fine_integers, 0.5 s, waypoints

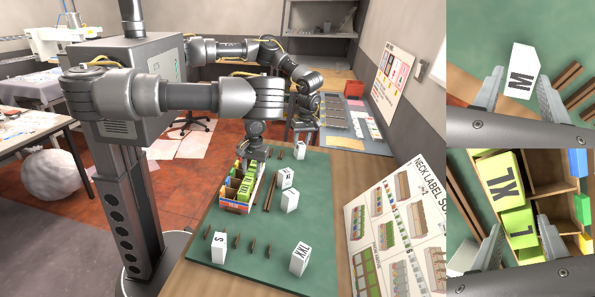R 406 52 91, 0 -1 -100, -98 21 0, 42. L 609 327 90, 0 0 -100, -95 -30 0, 42. Base. Camera 462 -705 648, -18 84 -51, 98 21 -1
40640,5240,9108,19650,-24429,58,4219,60927,32659,9030,-25313,18604,72,4220,0,0,0

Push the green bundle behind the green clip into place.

40664,5264,8829,19690,-24467,163,219,60935,32661,9029,-25313,18603,73,4220,-3,-1,0
